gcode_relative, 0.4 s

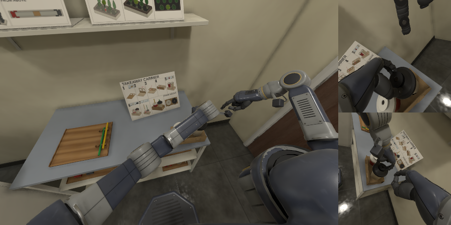R 410 -451 283, 0 0 -100, 72 69 0, 0, tips 33 78 95, 29 110 122, 6 40 64, -10 37 59, -22 37 55. L 470 -300 176, 0 0 -100, -94 34 0, 46, tips 15 -15 125, 24 -77 126, 6 -76 125, -10 -43 56, -22 -42 51. Base. Camera 110 -23 719, 64 -16 -75, -24 -97 0

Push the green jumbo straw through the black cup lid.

T1 G91 G1 X-0.3 Y0.2 Z0.2
T2 G91 G1 X0.3 Y13.7 Z18.3 A0.2 B-0.5 C-1.8 S62.1
T2 M100 (thumb) -0.1 4.6 0.0
T2 M100 (index) 0.0 -7.1 0.1
T2 M100 (middle) 0.0 -8.2 0.0
T2 M100 (ring) 0.2 2.7 4.9
T2 M100 (little) -0.4 1.2 3.6
